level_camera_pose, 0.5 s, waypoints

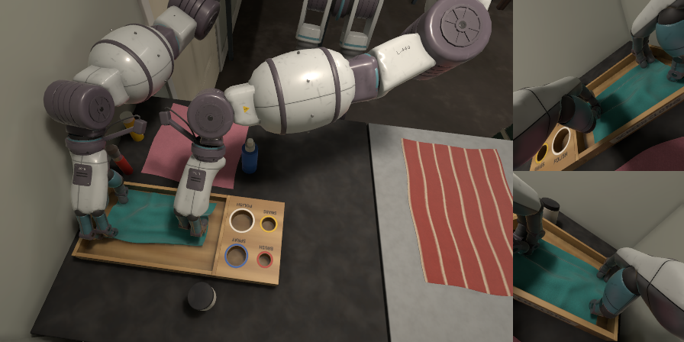R -302 596 223, 0 100 0, -15 0 -99, 57, tips 22 29 153, 30 107 155, 6 107 154. L -111 596 220, 0 100 -1, 19 1 98, 0, tips 28 -77 139, 30 -85 156, 5 -78 155. Base. Camera 625, 3 87 49, 100 -4 0
R425649306500600500485500401057t500500500i500500500m500500500 L472649305500600499519501598000t500500500i500500500m500500500 B500500500

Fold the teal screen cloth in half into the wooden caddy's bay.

R424650306500600500485500401059m500500501 L472645305501600498518502598011t494535514i499510499m501500499
